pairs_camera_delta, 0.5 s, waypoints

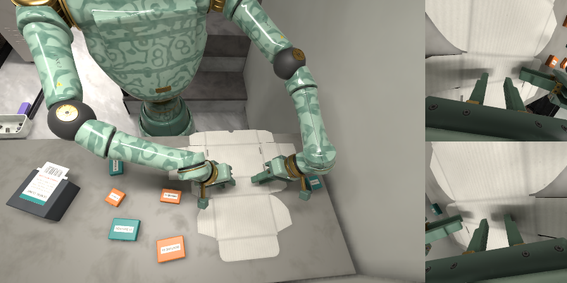R 50 142 683, 50 39 77, -86 30 41, 30. L 155 131 681, -63 42 65, -77 -26 -58, 30. Base. Camera 685, 8 -49 -87

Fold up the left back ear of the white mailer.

R: position x=-19 y=-16 z=-30 rotation rx=-0.7 ry=-6.7 rz=+3.7 grip=+34 | L: position x=-3 y=+9 z=+15 rotation rx=+0.1 ry=-0.2 rz=+0.1 | base forward=+0 left=+0 turn_left=+0.0
